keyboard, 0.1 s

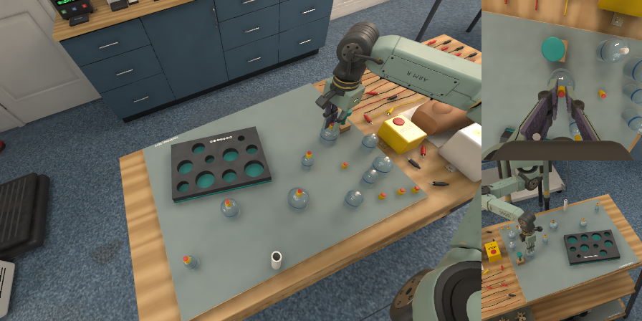R 220 535 481, 0 100 0, 54 0 -84, 12. Base. Camera 624, -9 82 57, 99 11 0

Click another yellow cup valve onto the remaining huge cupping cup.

> r3 x12
